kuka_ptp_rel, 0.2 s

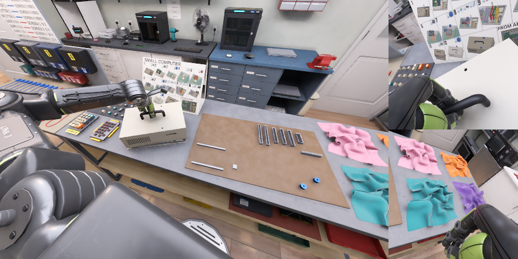R joints 131 105 -113 129 -119 90 -124, 349 -469 219, 0 0 -100, 82 -57 0, 0, tips 15 42 123, 24 50 125, 6 51 126, -10 41 60, -21 40 55. L joints 115 85 -123 118 54 -75 88, 425 453 132, 1 -7 -100, -67 -74 5, 0, tips 16 -48 121, 23 -53 125, 5 -46 123, -10 -43 56, -22 -42 51. Torso joints 464. Base. Head 28 48. Camera 92 38 572, 59 31 -74, 47 -88 0

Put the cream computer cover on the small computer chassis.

L: PTP_REL {A1 -0.32, A2 0.02, A3 -0.07, A4 -0.34, A5 0.14, A6 0.97, A7 -1.05}
L: SET_middle({middle_x 0.5, middle_y -1.6, middle_z 0.5})
